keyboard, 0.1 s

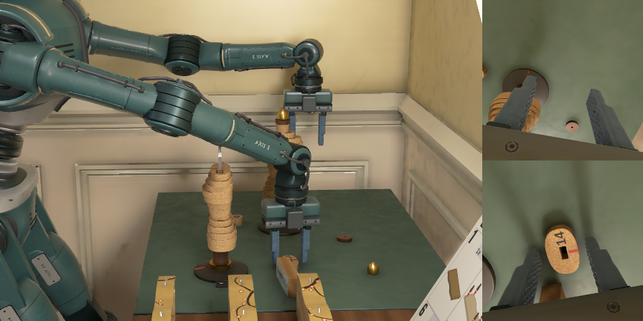R 96 625 1488, 0 100 0, 99 0 17, 48. L 155 463 1818, 0 100 0, 100 0 1, 55. Base. Camera 644, 0 27 96, 100 0 0

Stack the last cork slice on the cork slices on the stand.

-
